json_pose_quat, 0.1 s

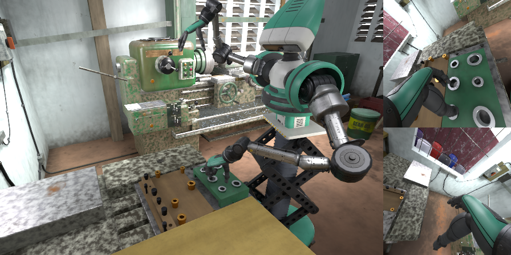R 455 -202 587, 0 0 -100, 100 0 0, 96, tips 15 -12 123, 21 106 124, 4 106 125, -13 107 122, -28 104 102. L 392 190 87, -1 0 -100, -76 65 0, 59, tips 15 -2 125, 24 -76 126, 6 -76 125, -10 -41 66, -21 -39 60. Base. Camera 581 959 683, -9 -90 -42, -99 10 -1
{"right": {"position": [0.455, -0.202, 0.587], "rotation": [0.001, 0.707, 0.707, 0.002], "gripper": 0.096, "thumb": [0.015, -0.012, 0.123], "index": [0.021, 0.106, 0.124], "middle": [0.004, 0.106, 0.125], "ring": [-0.013, 0.107, 0.122], "little": [-0.028, 0.104, 0.102]}, "left": {"position": [0.392, 0.190, 0.087], "rotation": [0.003, 0.417, -0.909, -0.002], "gripper": 0.059, "thumb": [0.015, -0.002, 0.125], "index": [0.024, -0.076, 0.126], "middle": [0.006, -0.076, 0.125], "ring": [-0.010, -0.041, 0.066], "little": [-0.021, -0.039, 0.060]}, "base": [0.000, 0.000, 0.000]}

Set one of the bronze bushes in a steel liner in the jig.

{"right": {"position": [0.456, -0.202, 0.586], "rotation": [0.000, 0.707, 0.708, 0.002]}, "left": {"position": [0.449, 0.176, 0.086], "rotation": [-0.002, 0.441, -0.897, -0.002], "gripper": 0.049, "thumb": [0.015, -0.013, 0.125], "middle": [0.007, -0.076, 0.125], "little": [-0.021, -0.040, 0.060]}}
